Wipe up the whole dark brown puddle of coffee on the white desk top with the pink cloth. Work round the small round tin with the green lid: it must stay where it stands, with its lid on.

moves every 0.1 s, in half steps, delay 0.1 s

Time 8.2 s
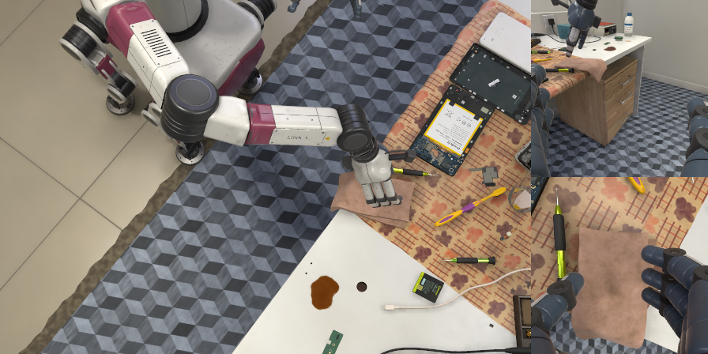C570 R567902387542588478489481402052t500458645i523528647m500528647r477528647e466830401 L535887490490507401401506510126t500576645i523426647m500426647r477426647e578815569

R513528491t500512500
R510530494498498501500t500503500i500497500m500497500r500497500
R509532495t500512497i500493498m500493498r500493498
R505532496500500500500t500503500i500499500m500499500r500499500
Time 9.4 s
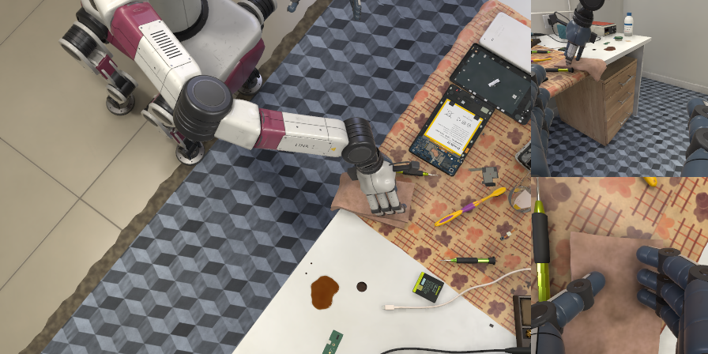C570 R571913385542588478490480403030t500477644i523525647m500525647r477524645e471837404 L535887491490507401401506510126t500576645i523426647m500426647r477426647e578816569

R480516462500514500500t500492502
R467516441498520501500t500494502r500505502e481510487
R460514431498522501500t500495502r500506503
R456514426500524503500
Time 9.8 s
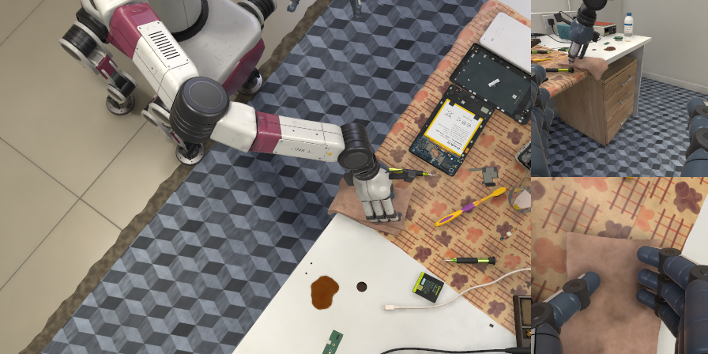C570 R567913377541587473479481404035t500472645i523525647m500525647r477523646e467837402 L535887491490507401401506510126t500576645i523426647m500426647r477426647e578816569

R456514426498524501500
R456514426498524501500t500498501r500507502
R453514429497524503500
R451514429497522503500t500499501r500508501e478510487
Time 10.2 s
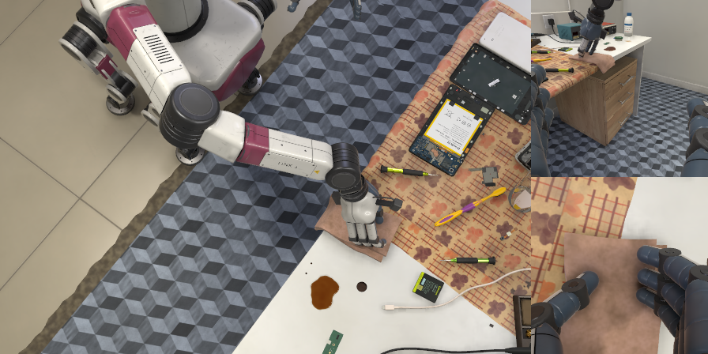C570 R558913363536588468463481409036t500471646i523525647m500525647r477523647e464836400 L535887491490507401401506510126t500576645i523426647m500426647r477426647e578815569

R449514430497518503500
R449512433498518501500t500499501
R449512436498518501500r500507501
R447512437498516501500t500499500
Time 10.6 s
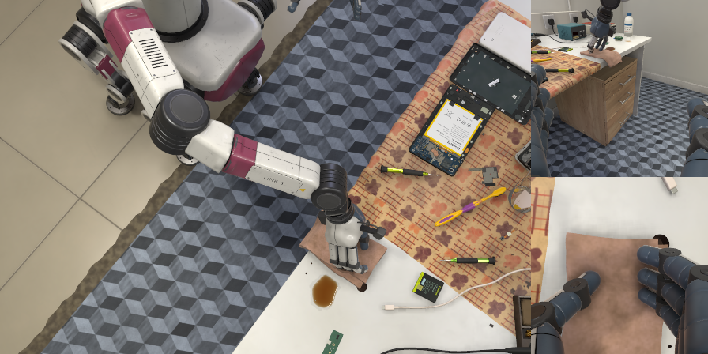C570 R549913351532587463453481414034t500473646i523525647m500525647r477525647e460837397 L535887490490507401401506510126t500576645i523426647m500426647r477426647e578815569

R450512440498514501500
R453512443498510501500t500498500e479514492
R457510448r500505501e479516492
R457510448e479514492
